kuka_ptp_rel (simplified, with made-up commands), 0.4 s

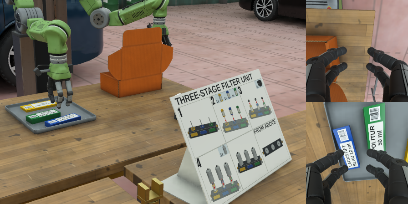R joints 4 21 23 52 40 -119 -140, 589 -228 82, -1 0 -100, -100 5 1, 44, tips 19 -33 146, 18 27 146, -18 27 145, -18 -27 146. L joints 42 -22 46 90 62 -150 -71, 332 420 137, 2 0 -100, 0 100 0, 40, tips 19 28 147, 18 -28 147, -18 -28 146, -18 29 146. Torso joints 796. Base. Camera 1954 -830 602, -75 57 -33, 59 80 3

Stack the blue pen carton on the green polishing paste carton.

R: PTP_REL {A1 0.09, A2 6.63, A3 -5.47, A4 -5.10, A5 -2.67, A6 5.38, A7 -13.34}
R: GRIP(48.6)
R: SET_thumb({thumb_x 0.0, thumb_y -0.5, thumb_z 1.0})
R: SET_index({index_x 0.0, index_y 4.4, index_z -0.1})
R: SET_middle({middle_x 0.0, middle_y 3.4, middle_z 1.2})
R: SET_ring({ring_x 0.0, ring_y -3.8, ring_z 0.9})
L: PTP_REL {A1 0.05, A2 -0.07, A3 0.03, A4 0.07, A5 0.04, A6 -0.03, A7 -0.02}
L: GRIP(40.1)
